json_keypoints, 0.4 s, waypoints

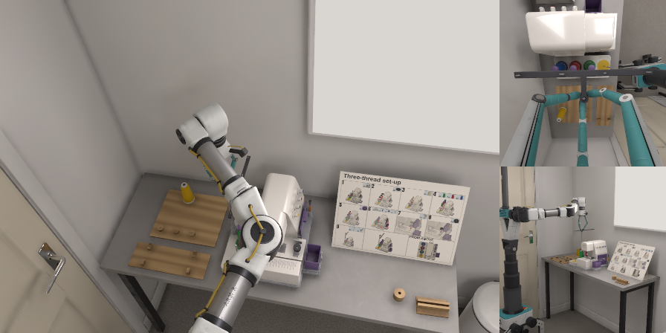R 706 -222 1110, 0 0 -100, -75 66 0, 11, tips 0 -11 199, 14 8 199, -8 4 199. Base. Camera -184 -469 2281, 63 11 -77, 7 -99 -9
{"arm": {"points": [705.9, -222.7, 1230.4, 717.4, -232.3, 1110.4, 694.1, -211.9, 1110.5], "thumb": [0.0, -11.0, 199.2], "index": [13.9, 7.8, 199.4], "middle": [-7.7, 4.0, 198.9]}, "base": [0.0, 0.0, 0.000]}

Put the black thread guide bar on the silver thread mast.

{"arm": {"points": [712.0, -203.1, 1230.0, 719.4, -209.2, 1110.0, 704.4, -196.0, 1110.1], "thumb": [0.0, -4.7, 197.4], "index": [4.9, 2.5, 196.3], "middle": [0.1, -0.2, 196.1]}, "base": [0.0, 0.1, 0.000]}
